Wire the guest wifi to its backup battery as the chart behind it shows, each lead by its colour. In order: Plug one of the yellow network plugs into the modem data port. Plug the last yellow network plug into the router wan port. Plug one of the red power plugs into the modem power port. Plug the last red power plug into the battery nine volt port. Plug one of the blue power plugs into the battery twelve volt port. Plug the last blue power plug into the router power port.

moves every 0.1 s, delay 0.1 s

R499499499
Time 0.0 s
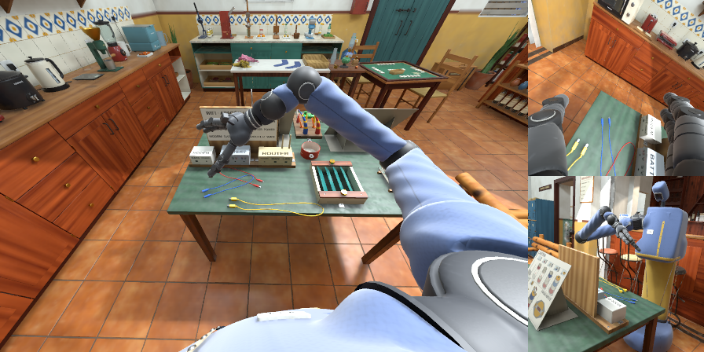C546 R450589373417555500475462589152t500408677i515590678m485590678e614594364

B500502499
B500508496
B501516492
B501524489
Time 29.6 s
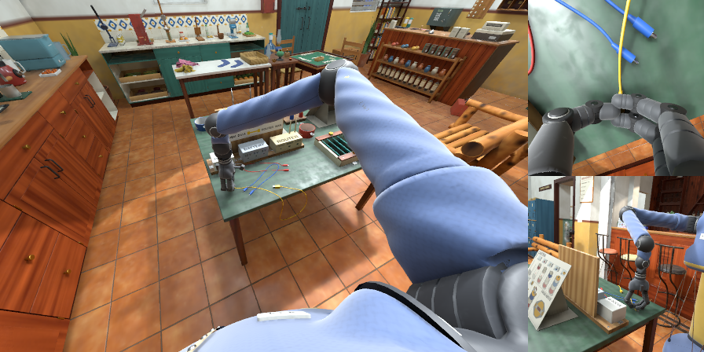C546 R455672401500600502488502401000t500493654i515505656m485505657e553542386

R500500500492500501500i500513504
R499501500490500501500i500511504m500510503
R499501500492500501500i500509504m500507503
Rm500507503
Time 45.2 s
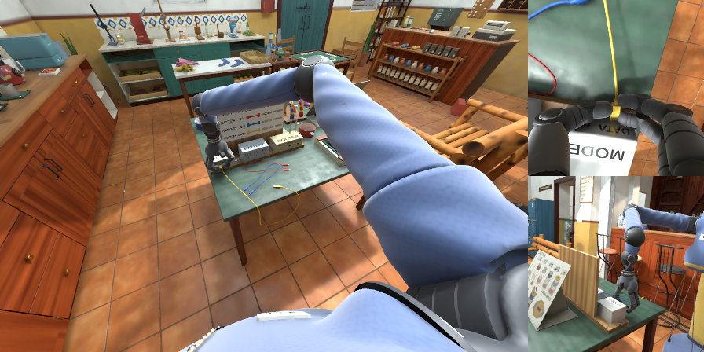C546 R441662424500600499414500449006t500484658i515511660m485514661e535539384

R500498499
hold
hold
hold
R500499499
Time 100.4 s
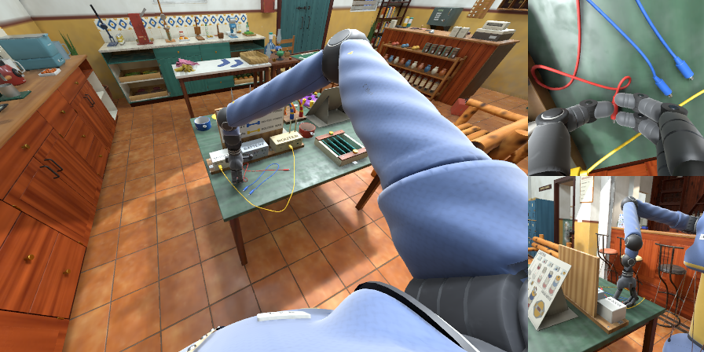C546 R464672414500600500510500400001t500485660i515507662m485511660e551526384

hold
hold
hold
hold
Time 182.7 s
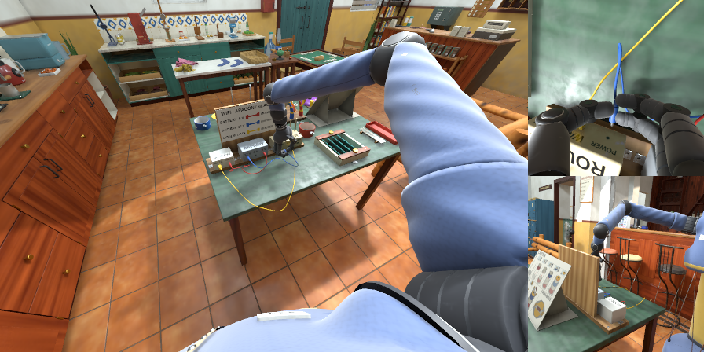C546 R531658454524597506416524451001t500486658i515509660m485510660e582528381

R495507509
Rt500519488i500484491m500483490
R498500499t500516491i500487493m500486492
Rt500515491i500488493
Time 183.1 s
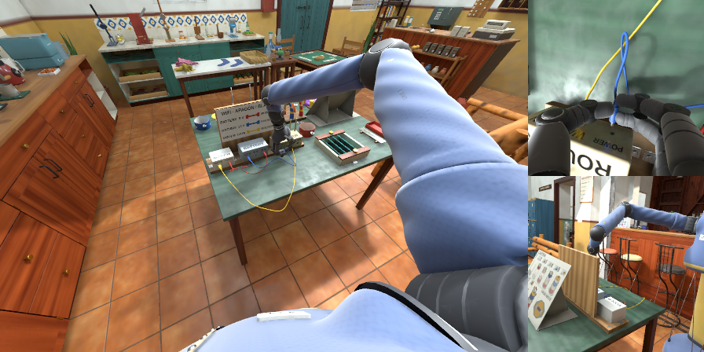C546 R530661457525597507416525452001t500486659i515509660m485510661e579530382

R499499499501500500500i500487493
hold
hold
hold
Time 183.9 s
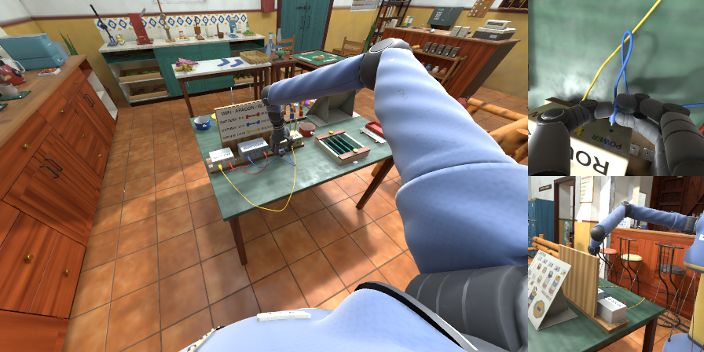C546 R529661458524597510417526450001t500486659i515509661m485510661e578530382

R497498502
R498498502
R498498503
R497498504
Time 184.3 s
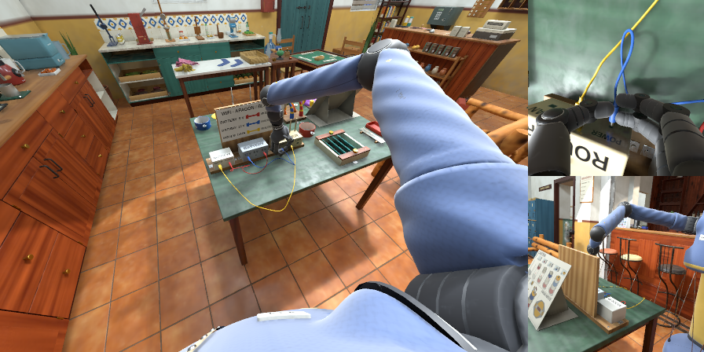C546 R528661460524597510418526450001t500486659i515509661m485510661e577530382

R497498504
R497498503t500516490i500486492m500486492
Rt500518488i500485490m500484491
Rt500520486i500483489m500483489
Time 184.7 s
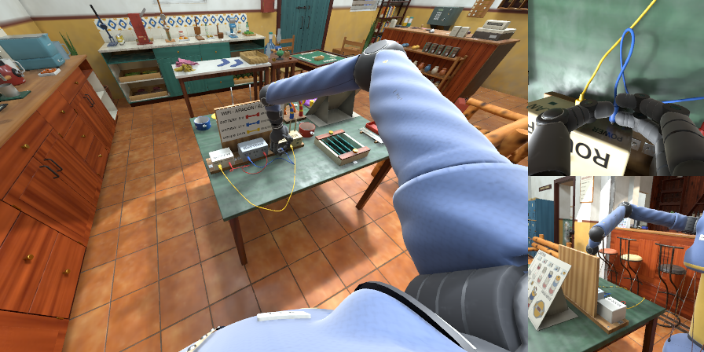C546 R528661461524597510418526450001t500486659i515509661m485510660e576531383

R499498499t500521485i500482488m500482489
hold
hold
hold
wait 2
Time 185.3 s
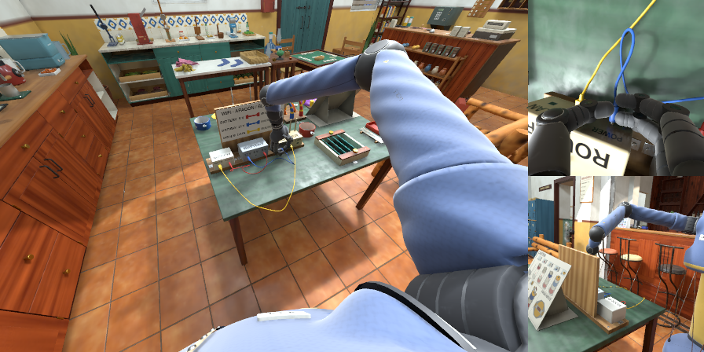C546 R528661461524597510418526450001t500486659i515508661m485509660e576531383

R498498500
R497498502
R497498504
R496498505
R496498506
R495497507
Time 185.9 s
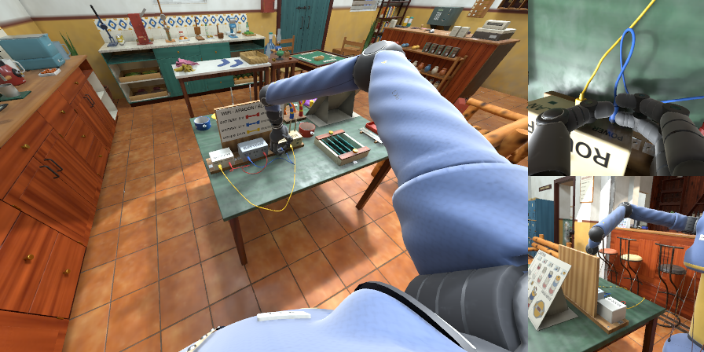C546 R527661462524597510418526450001t500486659i515509661m485510660e575532383

R495497508
R495498508
R495498507
hold
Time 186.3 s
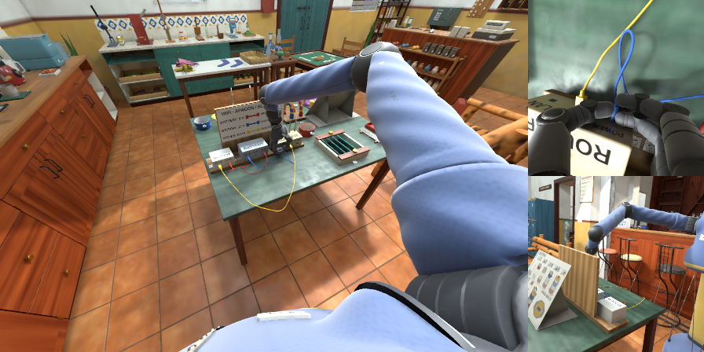C546 R527661463524596509418526450001t500486659i515509661m485510660e573532384

hold
R497498504
R498498500
R499498500
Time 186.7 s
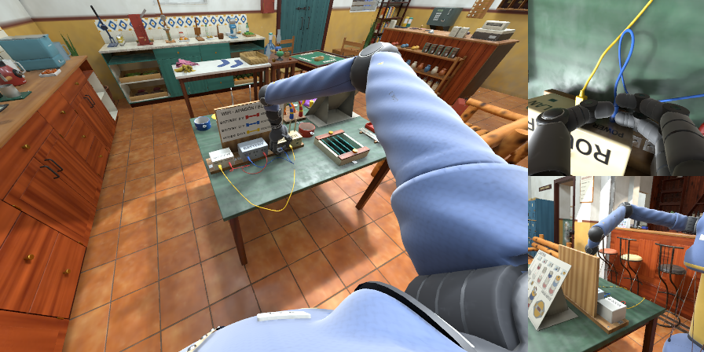C546 R527661463524597510418526450001t500486659i515509661m485510660e574532384

hold
hold
R498498499
R499498497
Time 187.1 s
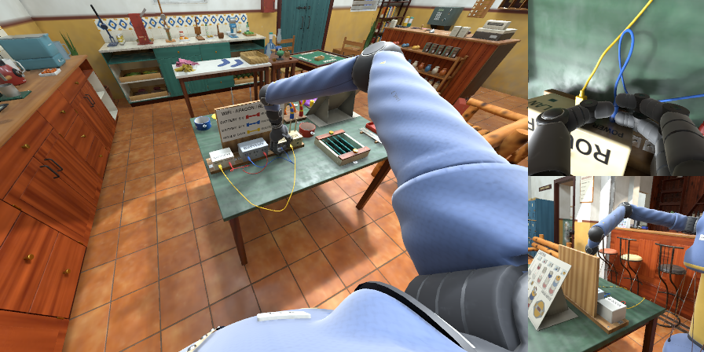C546 R527661463524597510417526450001t500486659i515509661m485509660e575532383

hold
hold
R500498498
hold
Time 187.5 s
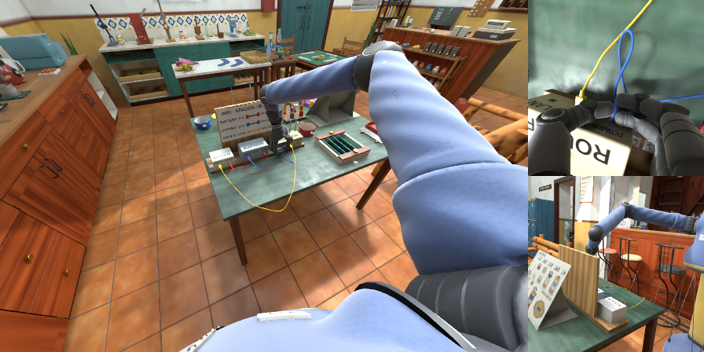C546 R527661462524597510417526450001t500486659i515509661m485509660e575531383

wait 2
R500498498m500482489
Rt500516489i500487491m500487492
Rt500504495i500500496m500499496
Rt500493499i500511499m500510499
Rt500491500i500513500m500512500
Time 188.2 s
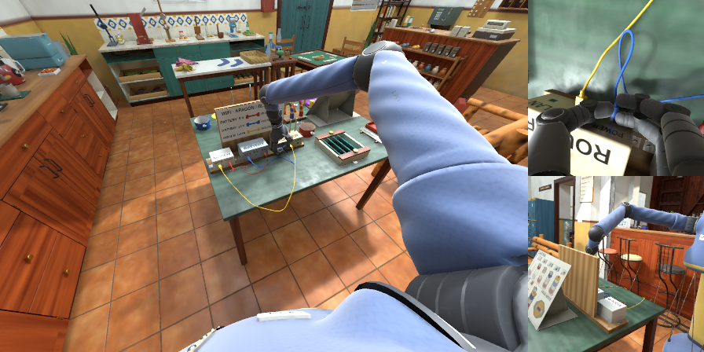C546 R527661462524597510418526450004t500485657i515511659m485512659e575531383

Rt500490501i500513501m500513501
Rt500495501i500506501m500506501
R499498499t500499500m500501500
hold
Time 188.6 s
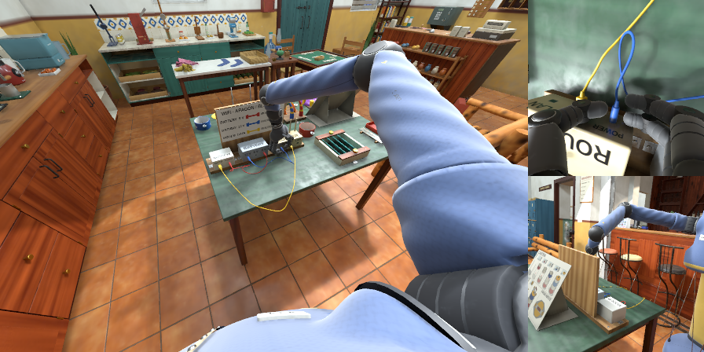C546 R527661462524597510418526450022t500477658i515522660m485522660e575531383

Ri500499500
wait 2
R500495497
R501489495
R503480492
R505473488502500500500t500496500i500505500m500504500
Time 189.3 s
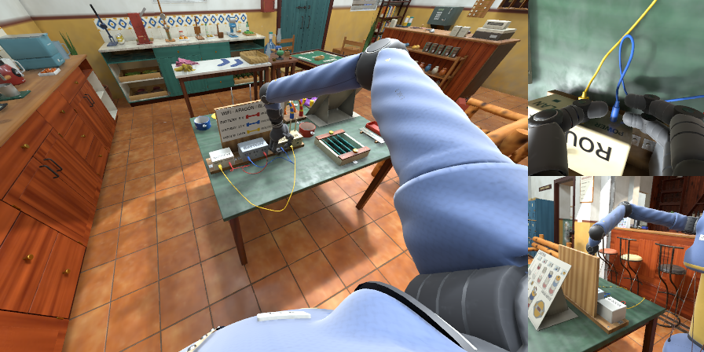C546 R528657460524596510418526450022t500477658i515522660m485522660e578528382

R507467481507500500500t500487501i500513500m500513500
R510464475512500500500t500484507i500518509m500518509
R511465471518500500500t500487508e541474483
R511467469522501499500
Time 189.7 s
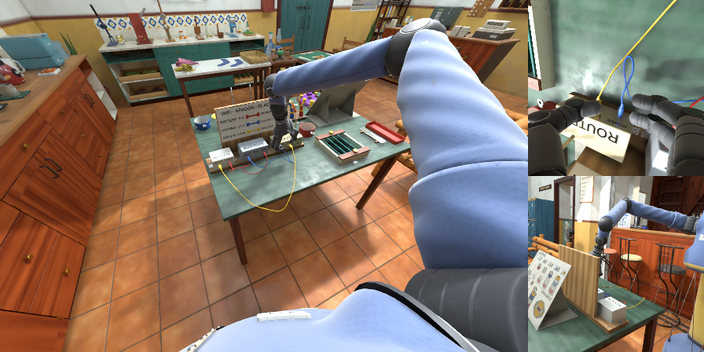C546 R532643451524593528418535455054t500462664i515538667m485538667e594517375

R512467468525501500500
R512467468527500501500t500499501
R512468468527500501500
R512469469526500501500e514488490
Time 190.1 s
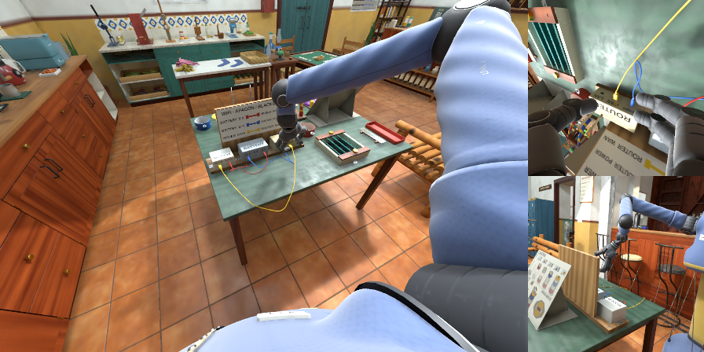C546 R538628439524575562417549473059t500459667i515540669m485540669e608509368

R511471471525499502500e504490494
R510473474523499502500t500499500e490483498
R508481481517499501500e478481502
R504487489510500500500e478483503
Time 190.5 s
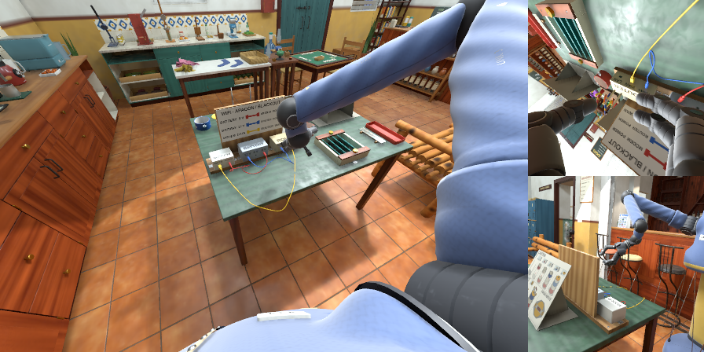C546 R542617428520552583415552488060t500458667i515540669m485540669e606501366

R502493495505501499500
hold
hold
hold
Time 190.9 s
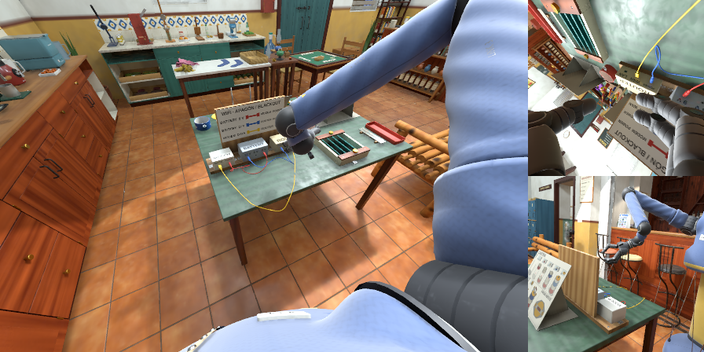C546 R543615427520548585416553490060t500458667i515540669m485540669e602498367

hold
hold
hold
hold
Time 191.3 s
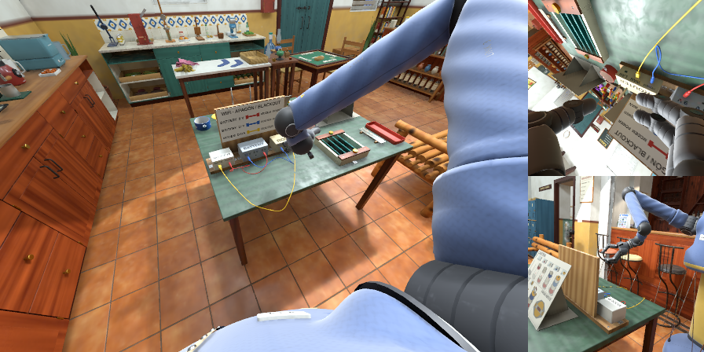C546 R543615427521548585416553490060t500458667i515540669m485540669e601498367

hold
hold
hold
hold
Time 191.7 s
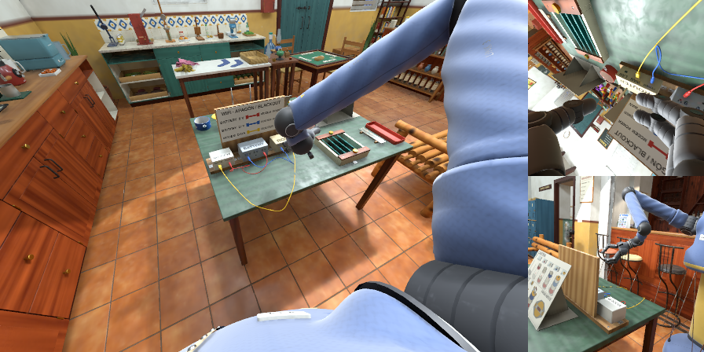C546 R543615427521548585416553490060t500458667i515540669m485540669e601498367

hold
hold
hold
hold
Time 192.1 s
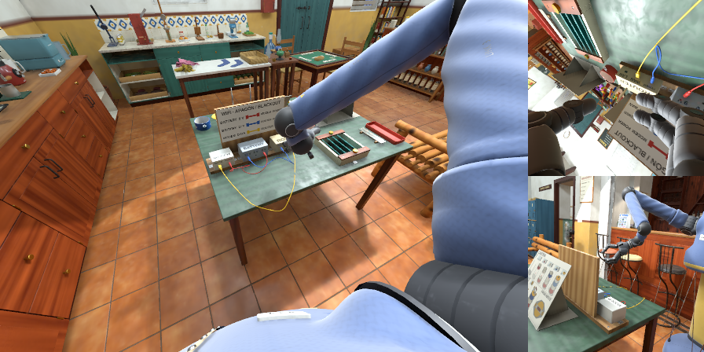C546 R543615427521548585416553490060t500458667i515540669m485540669e601498367

done
